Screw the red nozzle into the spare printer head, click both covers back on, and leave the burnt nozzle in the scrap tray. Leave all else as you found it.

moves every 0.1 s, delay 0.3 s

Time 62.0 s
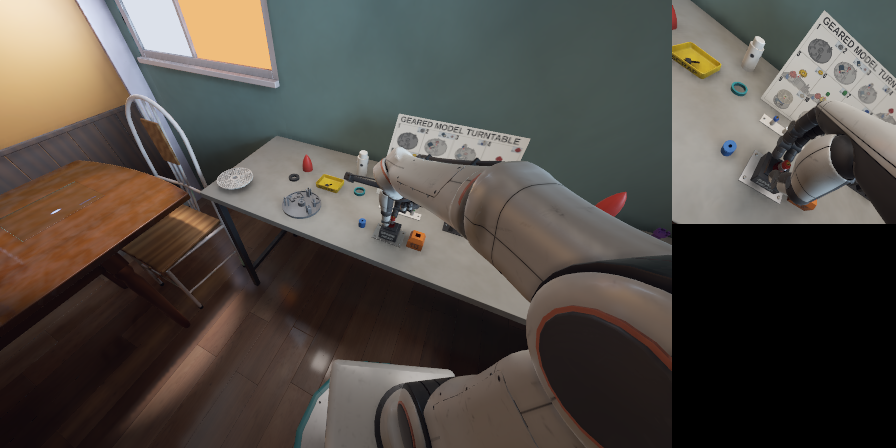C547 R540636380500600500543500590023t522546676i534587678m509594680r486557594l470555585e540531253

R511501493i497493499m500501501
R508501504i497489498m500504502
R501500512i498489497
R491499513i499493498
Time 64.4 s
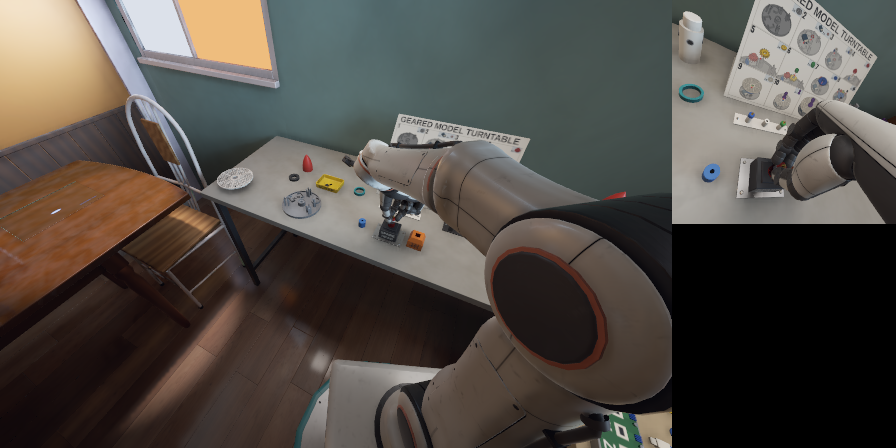C547 R542636383499600501584500555003t520553676i532575675m509581678r486558581l469559574e538532268

R503499501500512499500t507525490m499486493r500502499
hold
Rt509526491m499485493
hold
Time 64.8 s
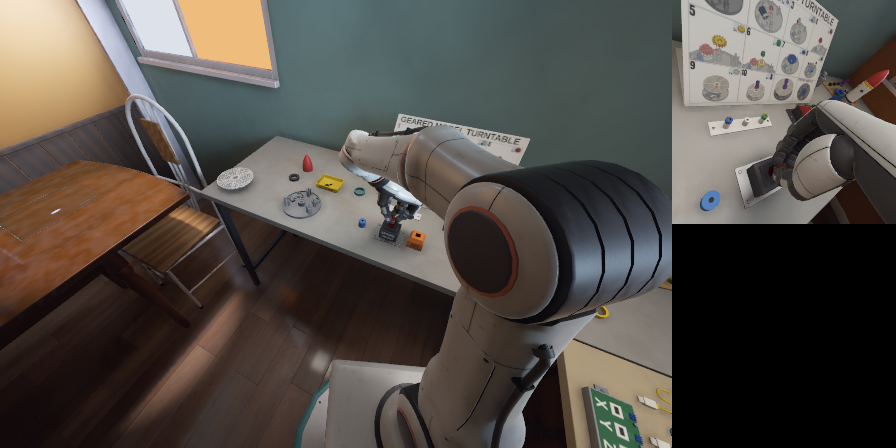C547 R542636384500600501597500526003t518553676i532574674m509581678r485560580l469559573e535534276

hold
hold
R501499499t510526490
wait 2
R502500500
R501499499500500500500
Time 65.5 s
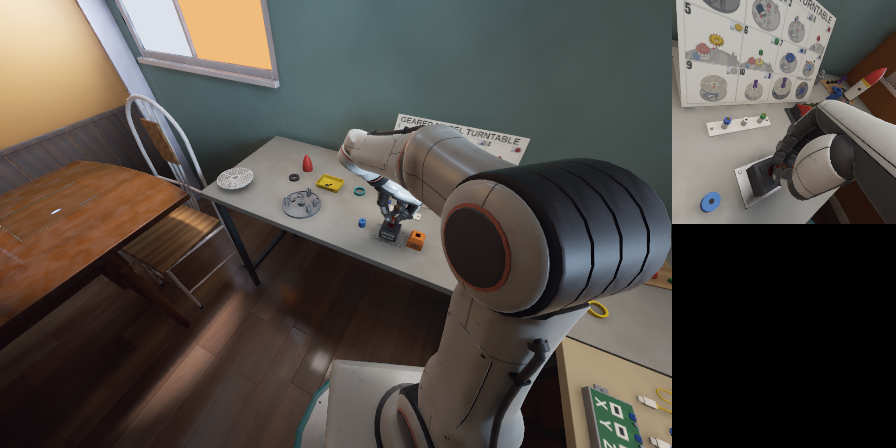C547 R542636384500600500597500526002t518554676i532574674m509581678r486561580l469559572e535534277

hold
Rt507523491m499483491
Rt507524491i499497499m499482491
R501499500500499500500t505518494i500498500m499487494
R502499500500494500500t501506498i500499500m500495498
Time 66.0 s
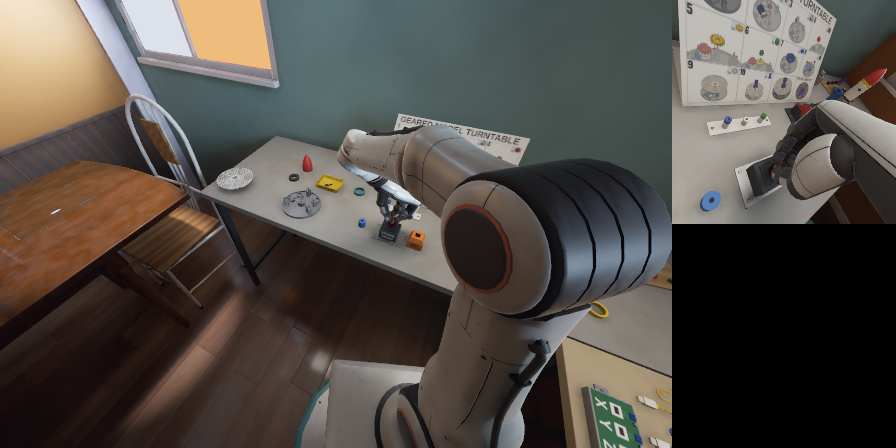C547 R541636383500600500597500526002t521555676i532574675m508581678r486561580l469559572e535534277

R503499500500488501500t500499500i500501500m500501500
R503499500500491501500i500502500m500502500r501500500l499500500
R502499500t500500499i500503500m500503500
Rt500500499i500503500m500503500
Rt500495499i500508501m500506500r499499502l501500502
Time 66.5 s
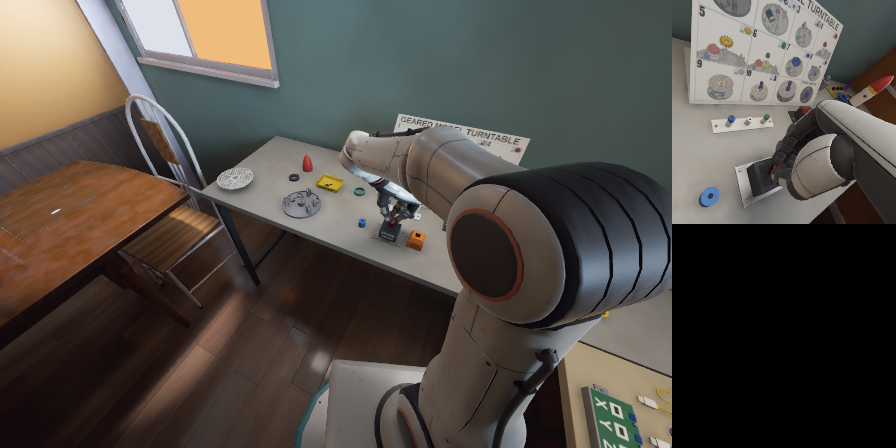C547 R542636384500600500594500535004t521552676i532574675m508581678r486561580l469559572e536534274

Rt500488500i501516502m500510500r499498506l502498505
Rt500485500i501516502m501510500r499498505l501499504
Rt500491501i501510502r500498509l501498507
Rt500497501l500500505
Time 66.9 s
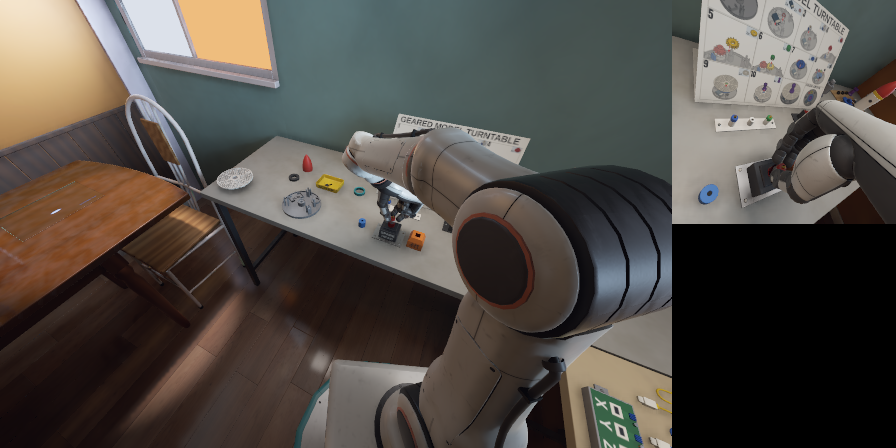C547 R542636384499600500593501538011t521549676i532579675m508585678r487561580l468559573e536533273

R500493500t500501501i500501501r500499507
R500482500r500500503l500500502
R496479501500496500500t500501500r500499502l501500502
R491484503500492500500
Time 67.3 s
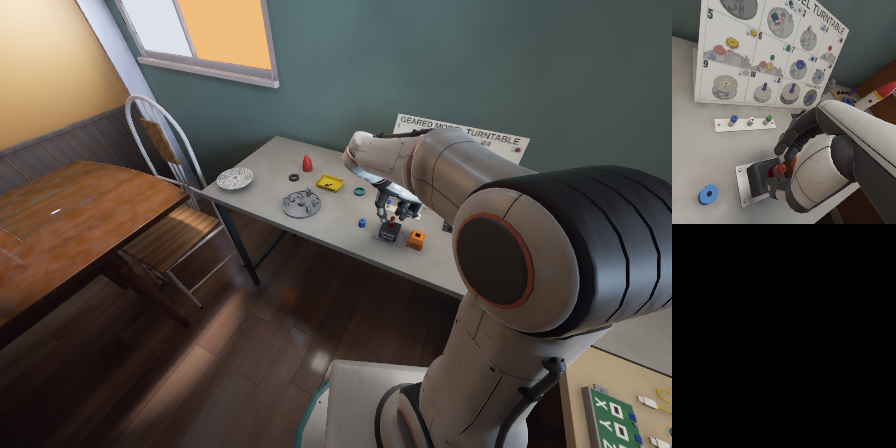C547 R542636384499600500593501538037t521537677i533594678m509595678r486558591l469557581e536533273

R490490504500488500500l501499501
R491495504500485500500l500499501
R492499503501484500500l500499501
R490500503501483500500
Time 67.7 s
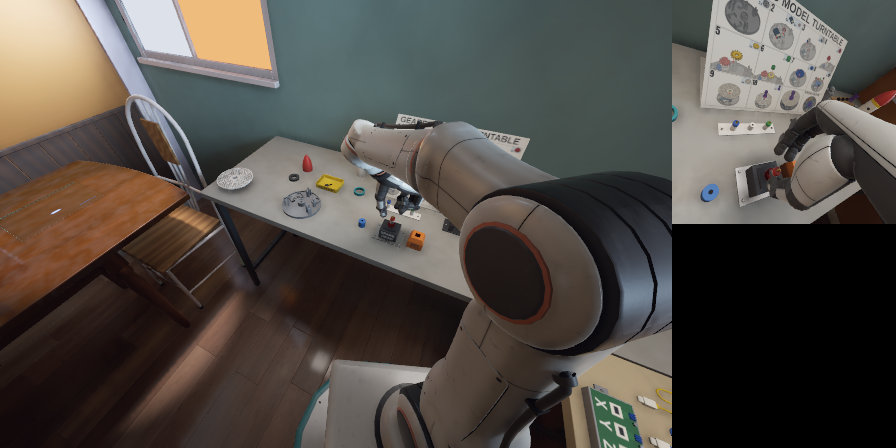C547 R540629385499600500590501543036t521538677i533595678m509595678r486557593l469557583e536533271

R489501504500483500500
R490500504500484501500
R491501504501484501500
R490501504501483501500
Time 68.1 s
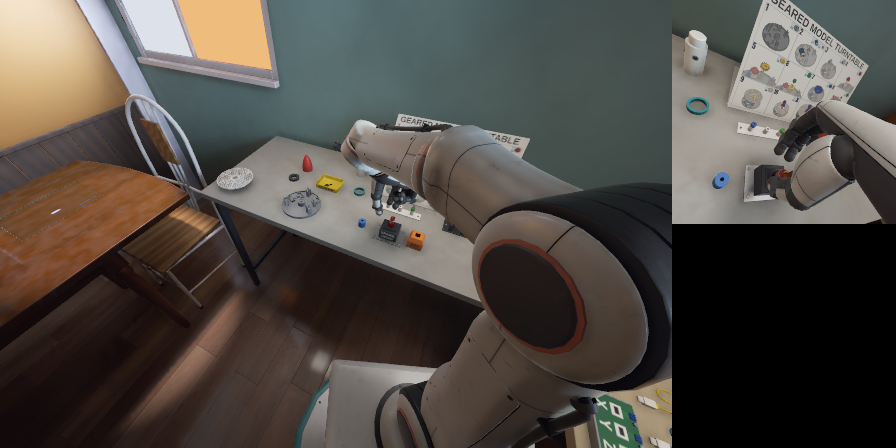C547 R535628387500600500577500564036t521538677i533595678m509595678r486557593l469556584e537532267

R490503503501483501500
R491504503501484501500
R487510505500488500500
R479521509
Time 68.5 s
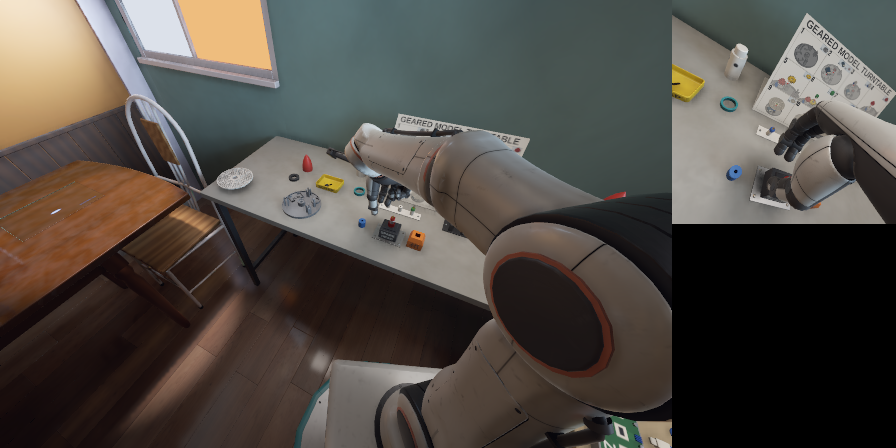C547 R530629389500600500555500583036t521538677i533595678m509595678r486557593l469556584e538532263

R478525510
R485520506501500501500
R493511503
hold
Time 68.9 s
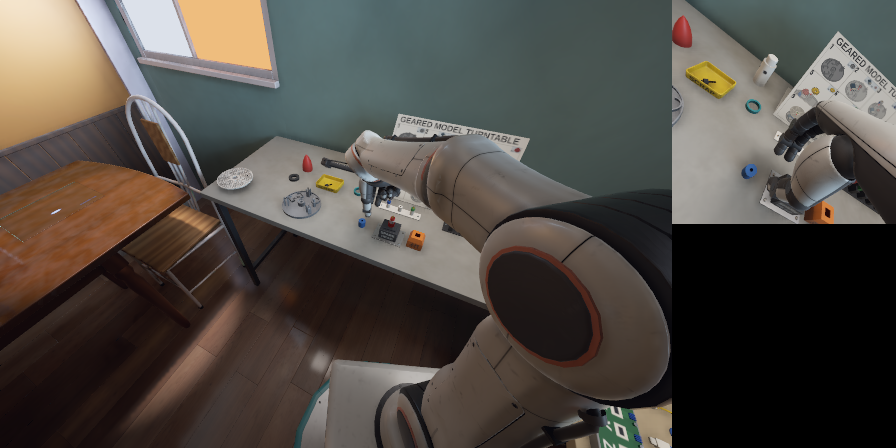C547 R522636392501600499543500590036t521538677i533595678m509595678r486557593l469556584e536533269

hold
hold
hold
R501507499
